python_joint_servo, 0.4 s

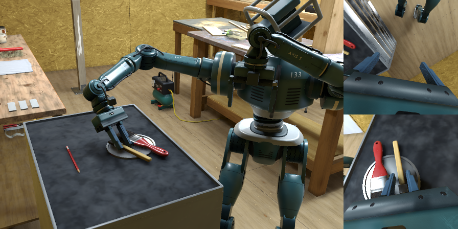R joints -48 109 32 69 -28 73 -90, 484 -464 25, 26 62 -74, 92 -38 1, 29. L joints 109 -3 -70 70 102 -114 79, 410 -73 195, 0 0 -100, 0 100 0, 110. Torso joints 359. Camera 1396 -26 584, -88 -26 -41, -30 95 2
right.servo_j([-0.842, 1.900, 0.554, 1.203, -0.495, 1.277, -1.565])
right.gripper.move(0.029)
left.servo_j([1.896, -0.058, -1.218, 1.224, 1.784, -1.982, 1.385])
left.gripper.move(0.110)
torso.move(0.359)

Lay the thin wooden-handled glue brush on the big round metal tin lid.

right.servo_j([-0.642, 1.895, 0.540, 1.231, -0.562, 1.389, -1.427])
